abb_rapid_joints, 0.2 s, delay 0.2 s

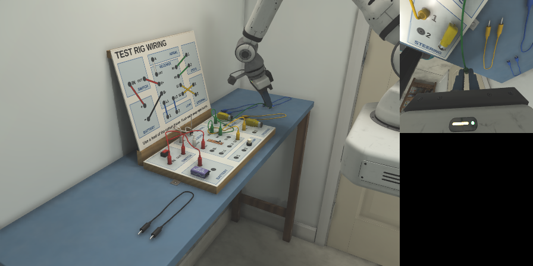R joints 15 46 108 -36 44 -26, 492 -210 922, -28 -35 -89, 68 -73 8, 10. Torso joints 613. Base. Camera 91 908 1346, 48 -77 -43, -85 -53 0
MoveAbsJ [14.9,45.5,107.9,-36.5,43.9,-26.1], vmax, fine, tool0;
g_MoveTo 10.1;
Set_torso [612.7];
Set_base [0.0,0.0,0.0];

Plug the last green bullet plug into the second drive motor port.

MoveAbsJ [16.4,38.0,114.7,-36.1,32.9,-21.0], vmax, fine, tool0;
g_MoveTo 0.2;
Set_base [0.2,0.0,0.0];
